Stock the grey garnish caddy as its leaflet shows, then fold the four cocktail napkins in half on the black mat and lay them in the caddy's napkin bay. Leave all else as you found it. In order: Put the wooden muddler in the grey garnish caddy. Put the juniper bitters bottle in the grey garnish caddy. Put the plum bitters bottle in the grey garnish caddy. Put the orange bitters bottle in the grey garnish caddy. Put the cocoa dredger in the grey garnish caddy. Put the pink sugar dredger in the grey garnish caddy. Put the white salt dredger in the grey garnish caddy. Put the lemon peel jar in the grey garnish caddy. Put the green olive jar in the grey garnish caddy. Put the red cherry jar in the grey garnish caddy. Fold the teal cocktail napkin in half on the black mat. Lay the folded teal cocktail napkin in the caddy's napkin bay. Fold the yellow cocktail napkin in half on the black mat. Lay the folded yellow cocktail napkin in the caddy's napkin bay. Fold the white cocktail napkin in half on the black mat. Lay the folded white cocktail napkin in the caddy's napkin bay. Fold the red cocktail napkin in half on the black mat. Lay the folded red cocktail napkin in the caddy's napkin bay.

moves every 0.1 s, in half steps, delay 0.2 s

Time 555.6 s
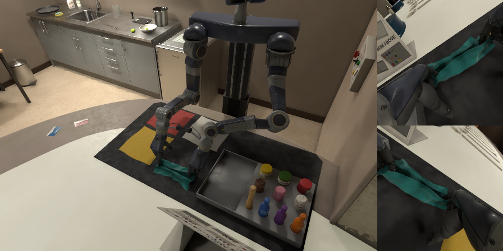C543 R461746453516599505452512413073t515487623i515606623m507544574r490540566l478539559e497711543 L502745433495598517550487586067t515512623i516404626m506457574r490460566l478461560e596683450

hold
Li500505501
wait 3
R502506500 L502504502
hold
R502506500 L502504500
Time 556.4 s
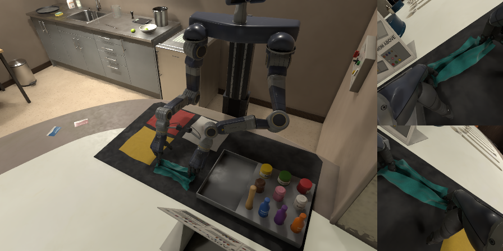C543 R461746453516599504452512413072t515487623i515605624m507544574r490540566l478539559e497711543 L502745433495598517550487586067t515512623i516404626m506457574r490460566l478461560e596682450

R502506498i501499500 L500504498
R502506498 L500504498
R502506498 L500504498
R503506496i501503499 L500504498i499501500
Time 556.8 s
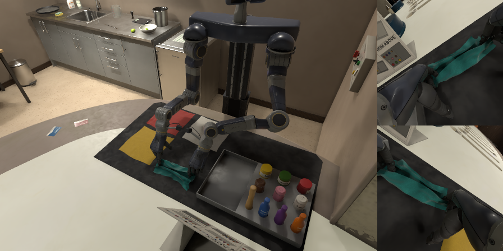C543 R461745453516599504452511413071t515487623i515602625m507544574r490540566l478539559e496711542 L501745432495598517550487586066t515512623i516407626m506457574r490460566l478461560e596682450

R503506496 L501504496
R503506496i501506498 L501504494i499499500
R503506494i501507498 L501504494i499498500
R503506494i501509497 L501504492i499497500
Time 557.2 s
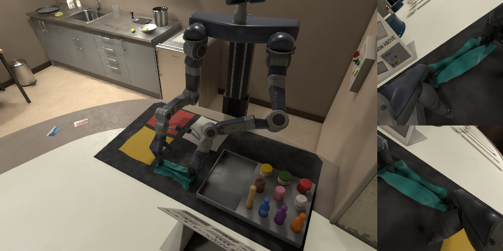C543 R461745452516599504452512413070t515487623i515600625m507544574r490540566l478539559e495710542 L501745432495598517550487586065t515512623i516409627m506457574r490460566l478461560e595682450

R501504492i502510497 L500504490i499495499
R501504492502498498500 L500504490i499493499
R501504494i501506498 L501504492i499491498
R501504496 L501504492i499489498
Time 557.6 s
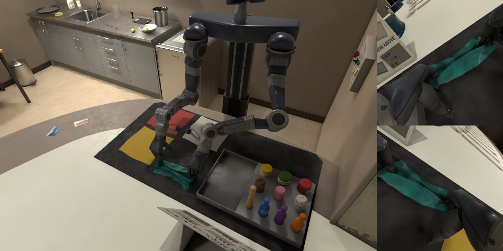C543 R461746451516599505452512413073t515487623i516606624m507544574r490540566l478539559e494710540 L501745430495598518550487586063t515512623i516412627m506457574r490460566l478461560e595682450

R501504496 L501502492i499489497
R501502494i500502499 L501502492i499489497
L499502494
R501504496 L499502496
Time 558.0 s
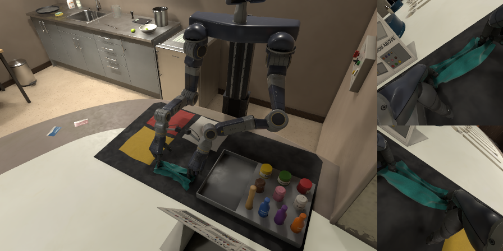C543 R461746450516599505453512413073t515487623i516607623m507544574r490540566l478539559e494710540 L501745429496598518550487586067t515512623i515405626m506457574r490460566l478461560e595681449

R500504498 L501502496
Li500498500
Li500499500
hold
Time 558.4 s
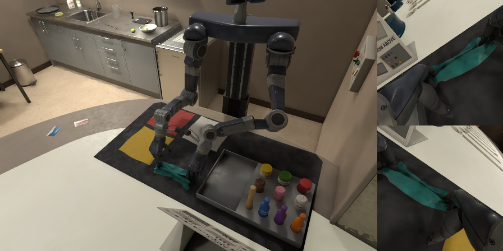C543 R460746449516599505453512413072t515487623i515605624m507544574r490540566l478539559e493710539 L500745428496598518550487586068t515512623i515401625m506457574r490460566l478461560e594681449

Li501500500
hold
Ri501506498 Li500500501
Li500501500
hold
Li500500499
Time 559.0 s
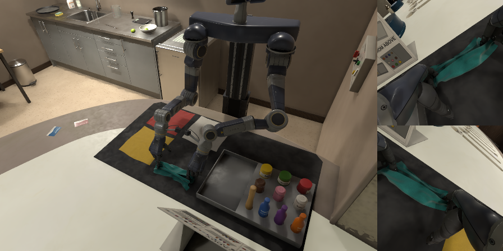C543 R460746449516599505453512413072t515487623i515605624m507544574r490540566l478539559e493710539 L500745428496598518550487586067t515512623i516403626m506457574r490460566l478461560e594681449

hold
hold
Li500501501
Li500502501
Li500503501
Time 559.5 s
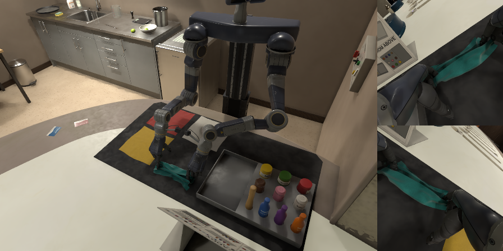C543 R460746449516599505453512413073t515487623i515606623m507544574r490540566l478539559e493710539 L500745428496598518550487586068t515512623i516403625m506457574r490460566l478461560e594681449

hold
Ri501503499
Li499502500
hold
hold
hold
Li500503501
hold
Ri500502499
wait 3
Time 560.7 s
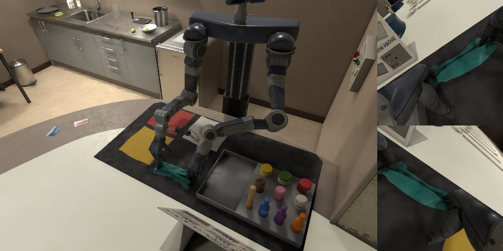C543 R460746449516599505453512413073t515487623i515606623m507544574r490540566l478539559e493710539 L500745428496598518550487586067t515512623i515404626m506457574r490460566l478461560e594681449

Li500502500
hold
Li500501500
Ri501501500
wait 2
Li500502501
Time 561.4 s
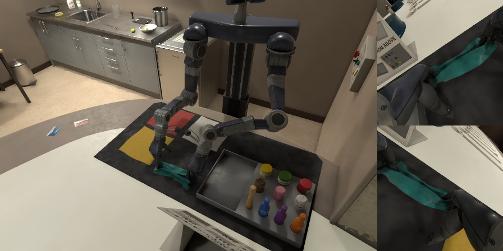C543 R460746449516599505453512413073t515487623i515606624m507544574r490540566l478539559e493710539 L500745428496598518550487586067t515512623i516403626m506457574r490460566l478461560e594681449

hold
Ri500501499
Ri500500499
Li499501500
Ri501498501 Li499500499
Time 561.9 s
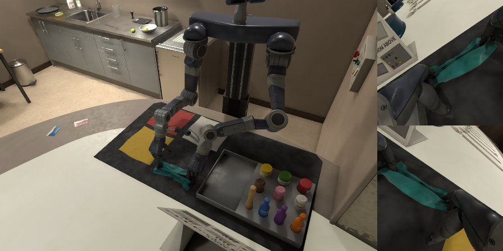C543 R460746449516599505453512413073t515487623i515606623m507544574r490540566l478539559e493710539 L500745428496598517550487586067t515512623i516404626m506457574r490460566l478461560e594681449

Ri501496502 Li499499499
Ri501494502 Li500498499
Ri500492502
Ri500491502
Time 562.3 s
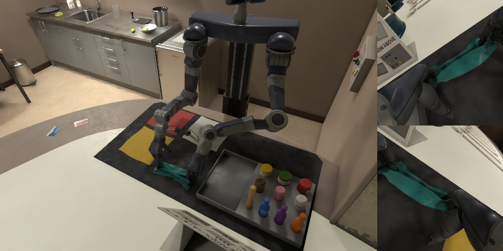C543 R460746449516599505453512413072t515487623i515606623m507544574r490540566l478539559e493710539 L500745428496598518550487586067t515512623i515403626m506457574r490460566l478461560e594681449

R505504505i500490503 L504502503i499500500
R506506509i500489503 L505502507
R508506514i501489503 L506502509i500501501
R511506516 L510502512i500503501
R512506521i500489502 L512502514
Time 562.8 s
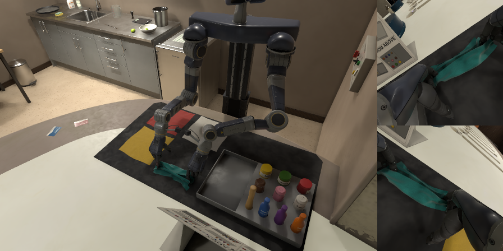C543 R460745450516599504453511413071t515487623i516602625m507544574r490540566l478539559e494710540 L500745429496598518550487586068t515512623i515401625m506457574r490460566l478461560e595682449

R516506525 L513502519
R515506527 L512502521i500504501
R515506527 L514504523
R515506529i500492502 L514504523
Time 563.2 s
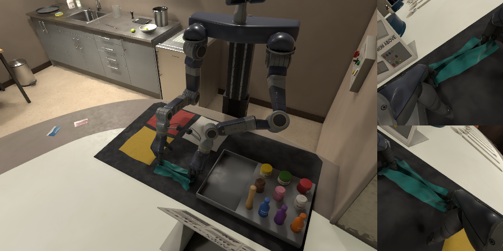C543 R462745453516599504453511413069t515487623i516599625m507544574r490540566l478539559e497711543 L502745431496598517550487586068t515512623i515401625m506457574r490460566l478461560e597683450

R517506530 L514504525
R517506530 L514504525
R517506530 L516504525
R515506529 L516504523
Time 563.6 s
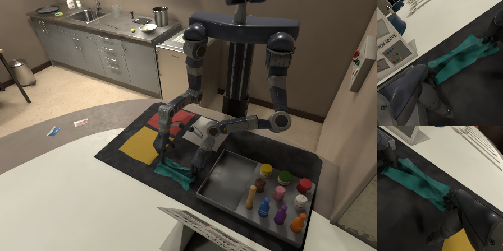C543 R465745458516599504453511413069t515487623i515599626m507544574r490540566l478539559e502711547 L505745435495598517550487586069t515512623i515400625m506457574r490460566l478461560e600685452

R515506527 L514504523
R514506525 L512504523
R512508525 L510504520
R512506523 L511504518
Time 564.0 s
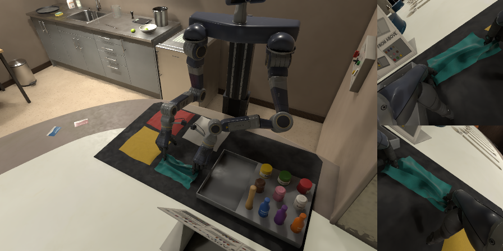C543 R467745462516599504453511413069t515487623i515599626m507544574r490540566l478539559e506711549 L507745439495598517550488586069t515512623i515400625m506457574r490460566l478461560e602686453

R511506518 L509504516
R508506514
R506506511i500492501 L504504509
hold
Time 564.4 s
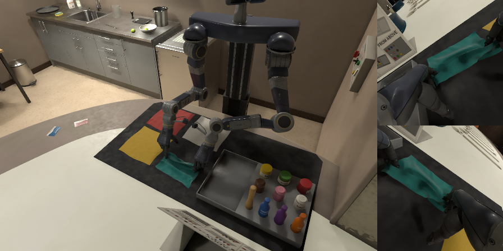C543 R469745465516599504453511413070t515487623i515600625m507544574r490540566l478539559e509711552 L509745441495598517550488586069t515512623i515400625m506457574r490460566l478461560e604687454

hold
L503504507
Ri500492502 Li500506501
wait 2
Li500507501
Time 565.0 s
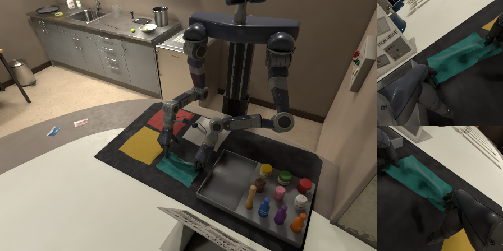C543 R469745466516599504453511413069t515487623i515599625m507544574r490540566l478539559e510711552 L509745441495598517550487586069t515512623i516400625m506457574r490460566l478461560e604688454

hold
hold
L503504507i500508502
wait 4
Li499508501
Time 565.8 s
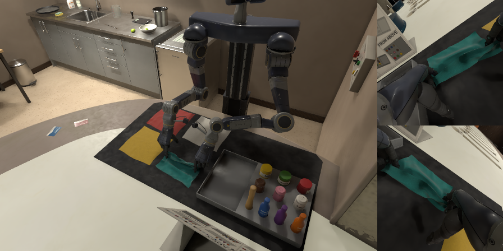C543 R469745466516599504453511413069t515487623i516599625m507544574r490540566l478539559e510711552 L509745441495598517550488586068t515512623i515403625m506457574r490460566l478461560e604688454

hold
hold
Ri499492502
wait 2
R503506507i500493501
Ri500494501
Ri500495501 Li501506502
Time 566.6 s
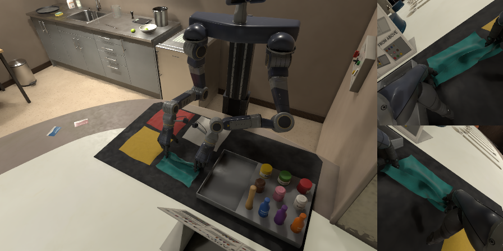C543 R469745466516599504453511413069t515487623i515599626m507544574r490540566l478539559e510711552 L509745441495598517550488586068t515512623i515403625m506457574r490460566l478461560e604688454

hold
Ri500495501
Ri500495501
Li500505501
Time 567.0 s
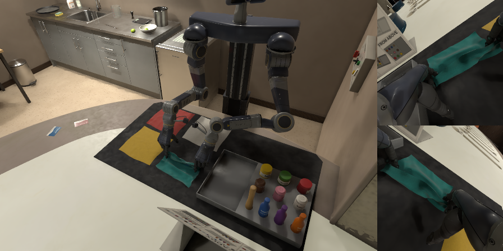C543 R469745466516599505453512413070t515487623i515600625m507544574r490540566l478539559e510711552 L509745441495598517550488586067t515512623i515403626m506457574r490460566l478461560e604688454

Ri500495501 Li500504500
Li500503500
Li500502500
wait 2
Li500504501
hold
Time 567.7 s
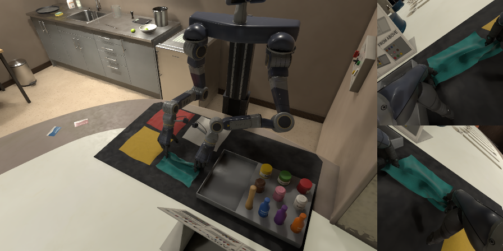C543 R469745466516599505453512413070t515487623i515600625m507544574r490540566l478539559e510711552 L509745442495598517550488586068t515512623i515402626m506457574r490460566l478461560e604688454

hold
Ri500494501
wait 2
R501500504t500507502i500492503 L501500504t499493501i500506502
R501494504t500517502i500486501 L502494502t500485501i500512500
R502486502t500517501i500488500 L500484502t500485501i500511500
R500480500t500512500 L498476500t500487500
R499474496t500511500i500493499 L497474495t500487500i500506499
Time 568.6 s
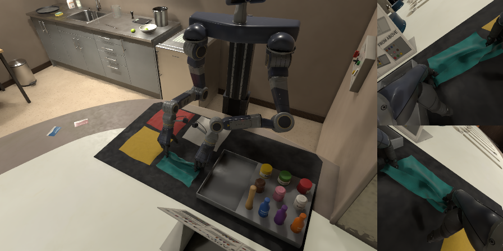C543 R469745466516598505453513413059t515495624i515593627m507544574r490540566l478539559e509711552 L509745442496598518550487586057t515505624i515407627m506457574r490460566l478461560e604687454

R496474491t500514500i500489500 L494474491t500487500i500509499
R491480482t500507500i500493500 L489482482498500502500t500489500i500510499
R487490473498500502500t500505500i500496500m500500499 L483492470495500503500t500498500i500502500
R484496466495500503500t499500500i500497500m499500500 L480498464495500503500t500493499i500507499m500500498r500500499l501499498e484486489
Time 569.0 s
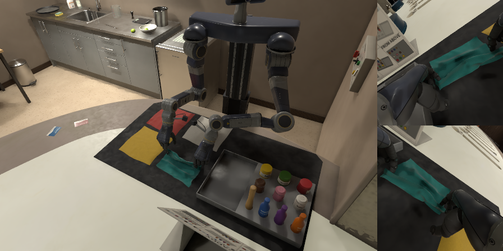C543 R468740464517598506453513413031t515515625i515578626m507544574r490540566l478539559e505711549 L508739440496598518550487586032t515485624i515421625m506457574r490460566l478461560e602685452

R482500464493500503500t500502500 L478500463495500503500t500502500i499500500m500499500r500500501l501500500e480484486
R481500462493500503500i500497500 L477500461495500503500t500495499i500507499m500500499r500500499l500500499e479486490
R481500462493502503500t501510498i501490498m500500498r500500498l500500499 L477500461493500503500t500500501i500500501m500500501r500500501l500500501e477488494
R481500462493502503500t500502500i500497500m501500500r500500501l501500500 L479500461493500503500t500494500i501505500m500500499r500500499
